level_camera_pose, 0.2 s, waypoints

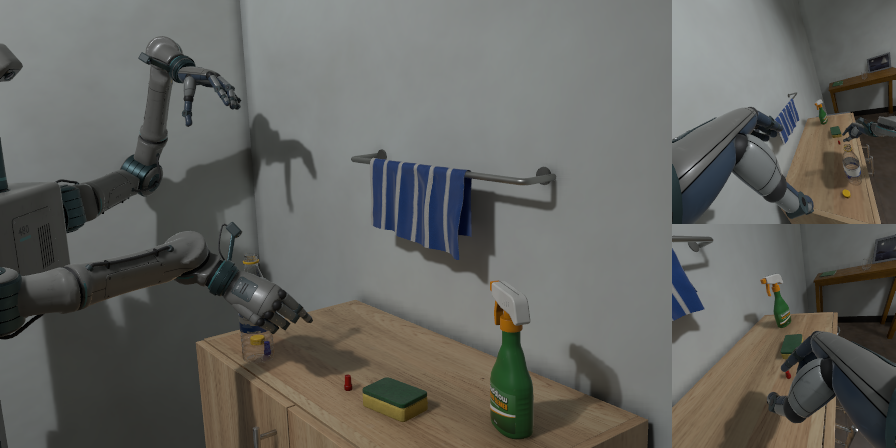R -91 431 1257, 60 64 48, 59 4 -80, 18, tips 15 22 122, 15 73 123, 6 36 86, -9 31 78, -18 33 70. L -288 85 1655, 15 89 -44, -88 32 35, 93, tips 15 10 122, 21 -103 119, 4 -105 123, -13 -106 119, -28 -102 98. Camera 561, -1 21 98, 100 5 0
R477608564560564548559504420018t500500500i500500500m500500500r500500500l500500500 L428521664515589456412532535093t500500500i500500500m500500500r500500500l500500500

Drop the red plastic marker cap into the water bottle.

R486616558556574536553502415017i500501501l500500501
